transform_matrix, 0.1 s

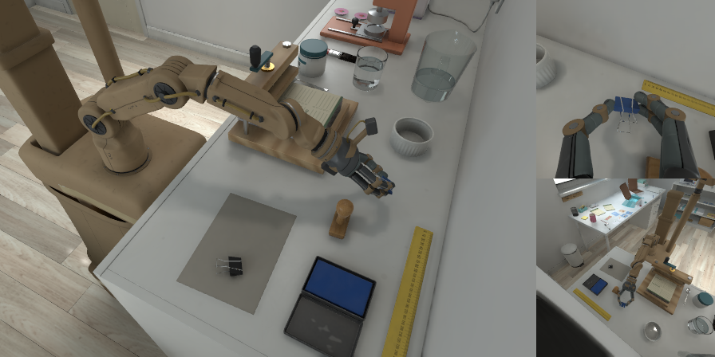R 656 99 927, 85 19 -49, 33 -92 21, 24, tips 0 -20 122, 10 17 123, -10 20 123. Camera 640 -379 1440, -28 57 -77, 90 45 1
matrix: 0.414 0.330 0.849 0.656 0.344 -0.920 0.189 0.099 0.843 0.214 -0.494 0.927; gripper: 0.024; thumb: 0.000 -0.020 0.122; index: 0.010 0.017 0.123; middle: -0.010 0.020 0.123

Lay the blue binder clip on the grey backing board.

matrix: 0.418 0.317 0.851 0.631 0.340 -0.924 0.177 0.082 0.842 0.215 -0.494 0.957; gripper: 0.010; thumb: 0.000 -0.017 0.121; middle: -0.010 0.015 0.122
